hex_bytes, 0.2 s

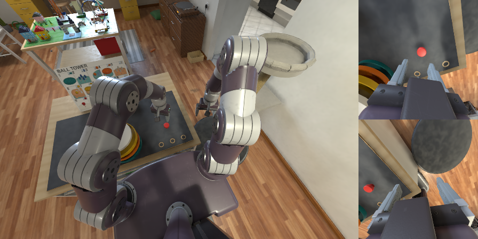R 158 649 419, 0 100 0, 100 0 -7, 94. L -99 654 395, 0 100 0, 97 0 -25, 54. Base. Camera 1570, 0 86 51, 100 0 0

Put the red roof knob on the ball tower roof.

80080080080080080000084685A9AC7FC7E68276C5800800800
